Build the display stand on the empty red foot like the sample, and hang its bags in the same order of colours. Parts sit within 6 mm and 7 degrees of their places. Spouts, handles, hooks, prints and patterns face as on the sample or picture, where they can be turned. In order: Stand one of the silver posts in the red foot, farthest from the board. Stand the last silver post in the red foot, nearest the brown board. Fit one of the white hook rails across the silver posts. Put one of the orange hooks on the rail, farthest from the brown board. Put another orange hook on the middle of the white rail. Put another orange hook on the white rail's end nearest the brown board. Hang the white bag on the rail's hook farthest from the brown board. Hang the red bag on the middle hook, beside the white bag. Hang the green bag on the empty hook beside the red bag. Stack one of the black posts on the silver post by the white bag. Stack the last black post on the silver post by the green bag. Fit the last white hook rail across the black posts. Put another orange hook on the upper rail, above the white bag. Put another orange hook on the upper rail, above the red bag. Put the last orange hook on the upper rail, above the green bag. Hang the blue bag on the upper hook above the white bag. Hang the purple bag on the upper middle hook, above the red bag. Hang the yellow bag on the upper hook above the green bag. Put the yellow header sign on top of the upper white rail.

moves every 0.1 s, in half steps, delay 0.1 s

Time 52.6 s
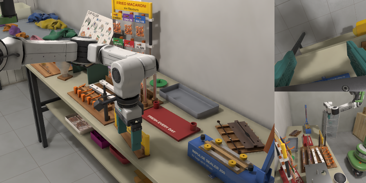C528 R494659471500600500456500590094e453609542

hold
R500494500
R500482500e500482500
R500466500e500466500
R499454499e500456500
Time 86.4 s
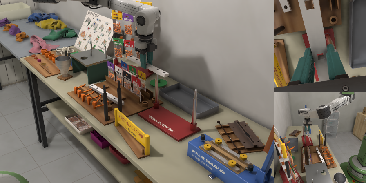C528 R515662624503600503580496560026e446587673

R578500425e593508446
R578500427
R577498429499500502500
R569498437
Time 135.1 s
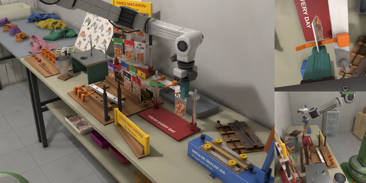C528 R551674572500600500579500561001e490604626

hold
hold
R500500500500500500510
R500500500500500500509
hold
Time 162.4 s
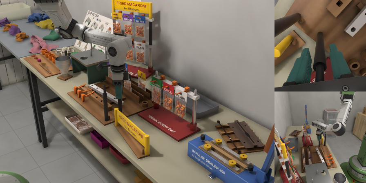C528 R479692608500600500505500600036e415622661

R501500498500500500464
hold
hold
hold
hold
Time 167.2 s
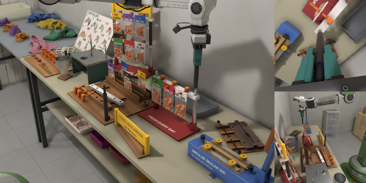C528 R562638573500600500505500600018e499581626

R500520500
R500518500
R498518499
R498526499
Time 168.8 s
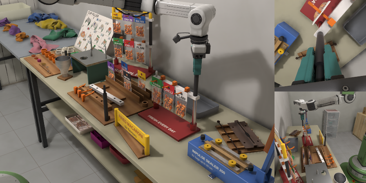C528 R562648572500600500505500600018e498586624

hold
hold
hold
hold
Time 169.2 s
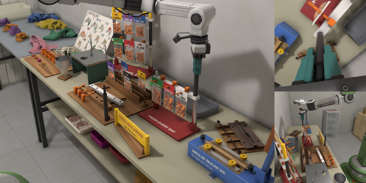C528 R562648572500600500505500600018e498586624

R497530503e498506501
R497520503
R497508503
R498500501500500500514
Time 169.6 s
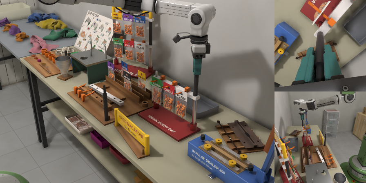C528 R562648572500600500505500600018e498585624

hold
R499498502
hold
hold
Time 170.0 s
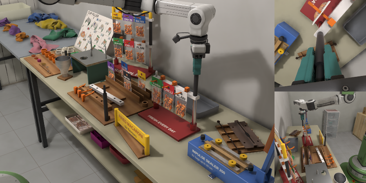C528 R562648572501600500505500600018e498585625

hold
hold
R498488499
R498472499
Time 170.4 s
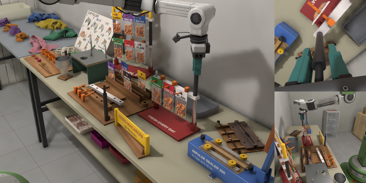C528 R562648573500600500505500600032e498585625

R500446500
R500424500
R500408500e509448505
R496406499500500500504
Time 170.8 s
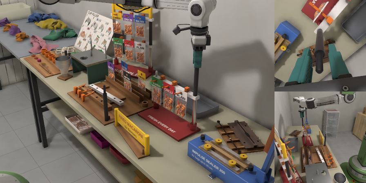C528 R562637573501600500505500600032e499580626

R487422502
R471448506
R450472514
R428490517
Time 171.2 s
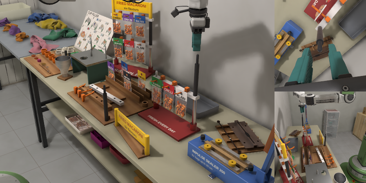C528 R559621573501600500505500600035e499572629

R410500522e463512562
R399500525e454508570
R392500527e453490569
R392502527e452486563
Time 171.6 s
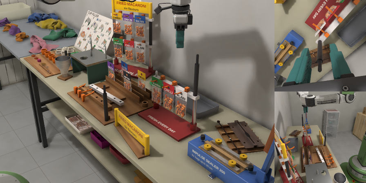C528 R542619578501600500505500600036e491574642

R393504525
R393510525
R397524524
R401540523
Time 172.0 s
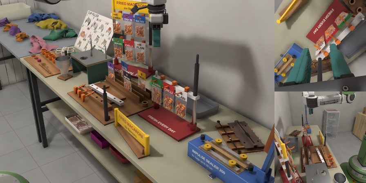C528 R519620583501600500505500600036e480574655

R408556521e443536539
R415566519
R420572518
R422576519
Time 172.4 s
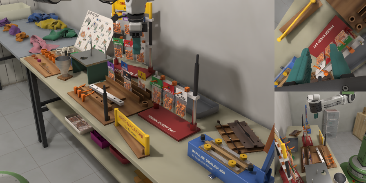C528 R499631588501600500505500600036e467582664

R423578519
R424576517e433538522
R424576517
R426576518
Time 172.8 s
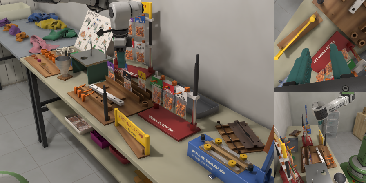C528 R483648592501600500505500600036e453592669

R428572518
R433566516
R451548511499500502500e440524505
R471530508e458518500
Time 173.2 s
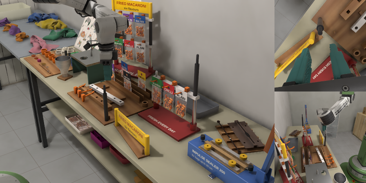C528 R467664596501600500505500600036e437598673

R486514504
R493506502
hold
hold
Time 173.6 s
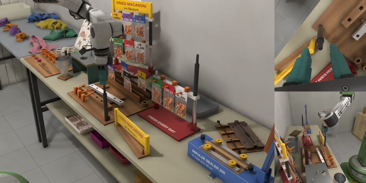C528 R463668597500600500505500600036e431601673

hold
hold
R501508498
R501518498
R500534500
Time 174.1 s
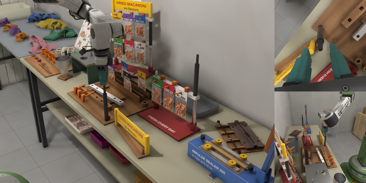C528 R463669597500600500505500600036e431601673

R500550500
R500562500
R500568500
R500564500
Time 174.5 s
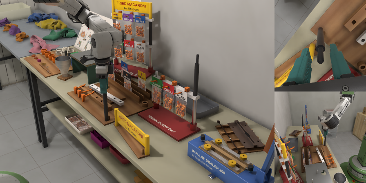C528 R463679597500600500505500600036e429605671

R500556500
R500542500
R499526502
R500510500
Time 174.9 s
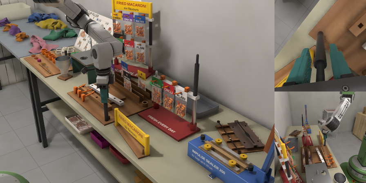C528 R463691597500600500505500600036e428610669

hold
hold
R500500500500500500464
hold
hold
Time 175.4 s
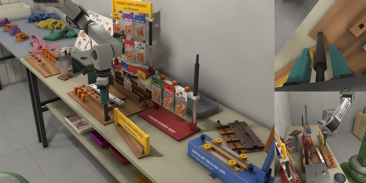C528 R463692597500600500505500600036e428610668

hold
hold
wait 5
R501498498
hold
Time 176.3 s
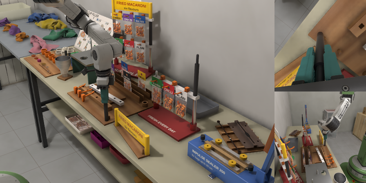C528 R463692597500600500505500600018e428610668

hold
hold
R500486500
R500468500
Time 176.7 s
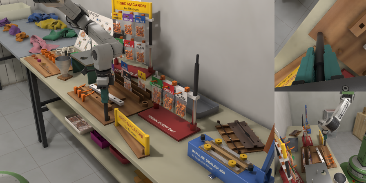C528 R463692597500600500505500600018e428610668

R502442501
R506418502
R518402509e522456517
R532398513
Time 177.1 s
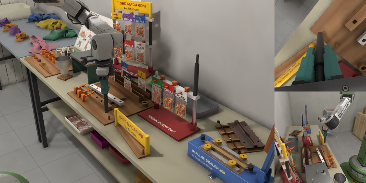C528 R464681597500600500505500600018e429606671

R548402520
R561408526
R570414531
R575418530
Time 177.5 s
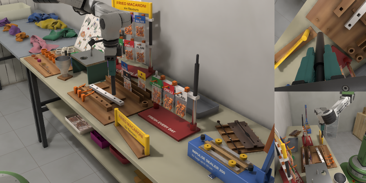C528 R475658602500600500505500600018e435595674

R578424533
R584430535
R591442539e538454499
R596458541e542460493
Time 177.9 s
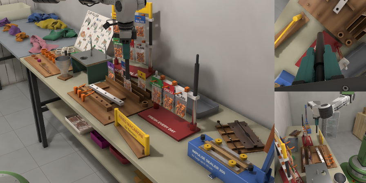C528 R492642609500600500505500600018e442585676

R600478542e540474491
R600492544e539488487
R591500539e537490486
R576500533
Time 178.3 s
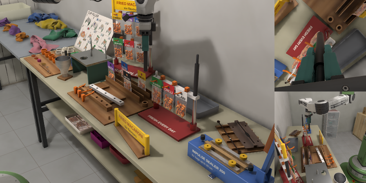C528 R513638618499600499505501600018e451579674

R553500524
R531500515
R515500506
R506500502
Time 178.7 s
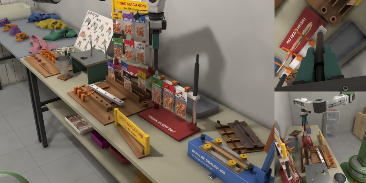C528 R523638623500600500505500600018e456578671

R502500501
hold
hold
R498504499
R498512499
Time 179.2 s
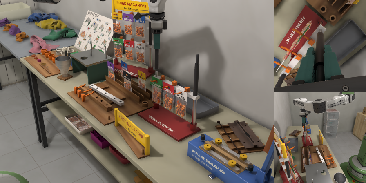C528 R524638623500600500505500600018e457578671

R500518500
R500520500
R498518499
R498520499
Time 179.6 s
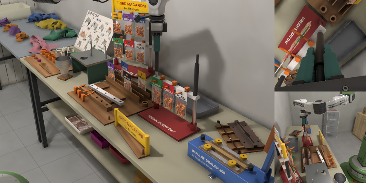C528 R524641623500600500505500600018e456580671

R500526500
R500536500
R500540500
R500540500e499516496
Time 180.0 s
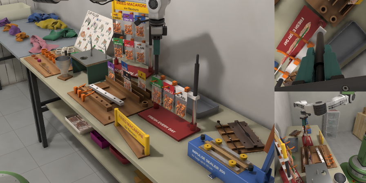C528 R524646623500600500505500600018e456583670

R498534499
R498536499
R498538499
hold
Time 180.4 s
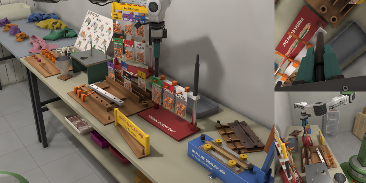C528 R524648623500600500505500600018e456583670

hold
R498528499
R498518499
R498508499
R498500499502500501514
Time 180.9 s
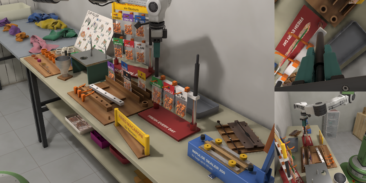C528 R524648623500600500505500600018e456584670

R498498499
hold
hold
hold
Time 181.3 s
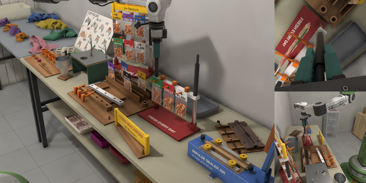C528 R524648623500600500505500600025e456584670

hold
R500498500
R500488500
R500472500
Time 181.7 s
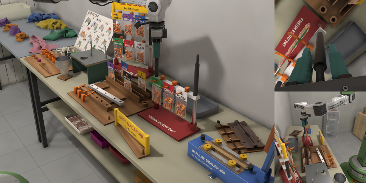C528 R524647623500600501505499600032e456583670

R500444500e502468507
R500420500e504456507
R498406499e504448507
R496410499500502500506e502448507
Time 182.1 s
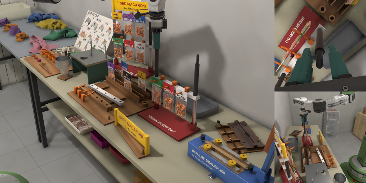C528 R524634623500600501505499600032e457577671

R486440504500508500500
R471480512499516502500
R453526524499522502500
R439558530500524500500
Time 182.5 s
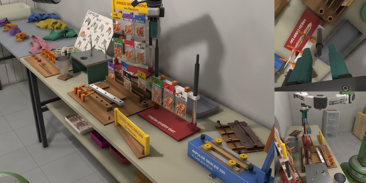C528 R519625625500600501513499599034e455570673

R432574534498524499500
R428578533500524500500e419534520
R428580533500522500500
R428578533500522500500
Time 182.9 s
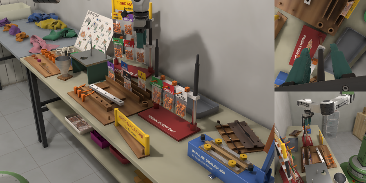C528 R505640632500600500531500595038e439578678

R430578534500522500500
R428578533500522500500
R427578535499522502500e419522499
R427578535499522502500e424516496
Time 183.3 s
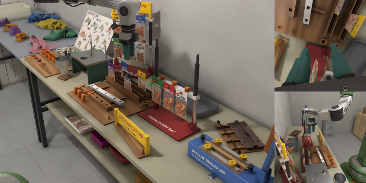C528 R490658639501600500546500589038e421586679

R430576534500520500500e425514493
R430576534500520500500
R430578534502522501500
R430580534502522501500
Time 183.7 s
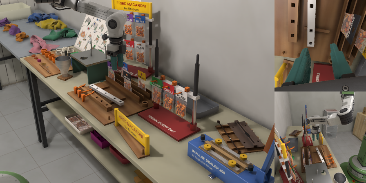C528 R474674646500600500559500581038e404589678

R434582533500524500500
R442586529500524500500
R455584520500520500500
R469576514500516500500
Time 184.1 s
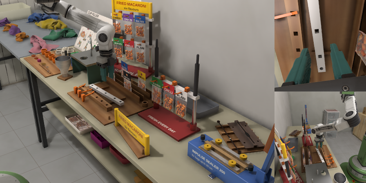C528 R461693653500600500572500569038e393593675

R485554508500510500500
R495530503
R500514500
hold
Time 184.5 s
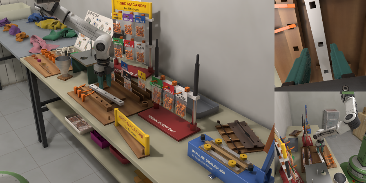C528 R458703654500600500576500565038e392598672

R500500500
hold
R500500500
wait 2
R500504500
R500512500
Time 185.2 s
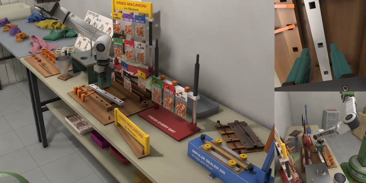C528 R458703654500600500576500565038e392598672

R501524498
R501534498
R500538500
R499536502
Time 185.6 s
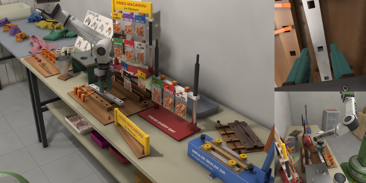C528 R458709654500600500576500565038e393601671

R500528500
R500516500
R500508500
R501502498
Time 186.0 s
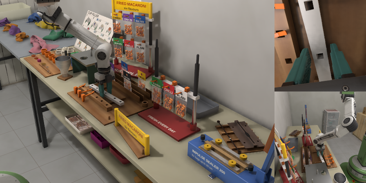C528 R458714654500600500576500565038e394605670

hold
R500498500500500500462
hold
hold
hold
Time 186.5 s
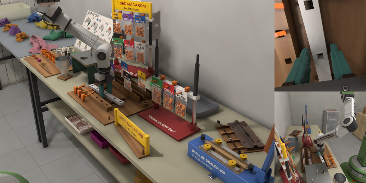C528 R458715654500600500576500565038e395605670

hold
hold
hold
hold
R500488500
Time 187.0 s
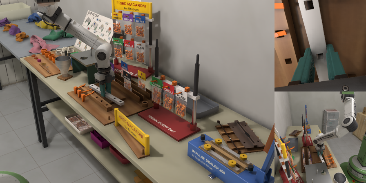C528 R458715654500600500576500565025e395605670

R501472498
R506446493
R512424487
R524410476
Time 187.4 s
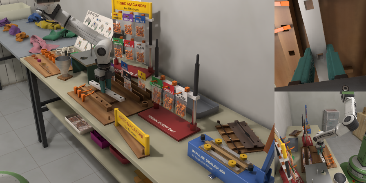C528 R459706653500600500576500565025e394602671

R533406466500502500500e522454525
R542410458e537462523
R548414451e545476517
R551420446e554484514
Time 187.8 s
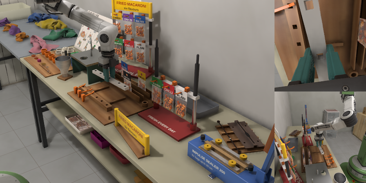C528 R467687646500600500577500564025e397593676

R554422445
R554422445500502500500
R554422445
R554424445
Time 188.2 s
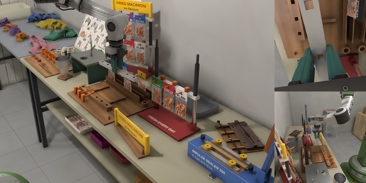C528 R478670634500600500577500564025e410589679

R556424445
R556422445500502500500
R556422445
R555424447
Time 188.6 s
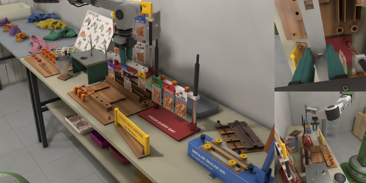C528 R490654623500600501578500563025e428586679

R556424450e588466484
R562422453e587458482
R565422457e584458477
R570426462500502500500e579460473
